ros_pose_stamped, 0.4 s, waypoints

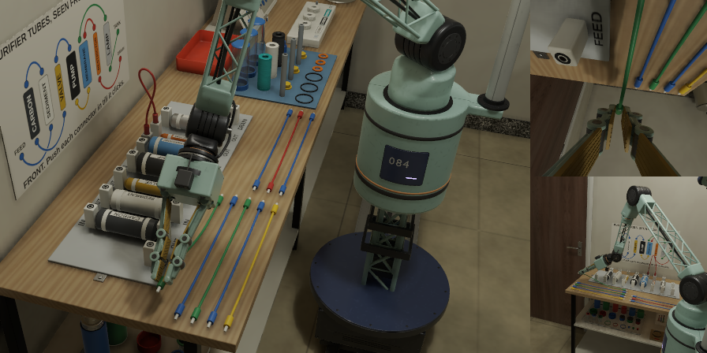R 850 -440 96, 83 0 -56, -1 100 0, 13. Base. Camera 1765 -29 1075, -79 -18 -59, -26 96 5
pose: {position: {x: 0.8496, y: -0.4402, z: 0.0964}, orientation: {x: -0.003, y: 0.884, z: 0.001, w: 0.468}}
gripper: {position: 0.0133}
base: {forward: 0.0000, left: 0.0000, turn_left: 0.000}

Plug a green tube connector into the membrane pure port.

pose: {position: {x: 0.7793, y: -0.5337, z: 0.1853}, orientation: {x: 0.012, y: 0.957, z: 0.008, w: 0.289}}
gripper: {position: 0.0000}
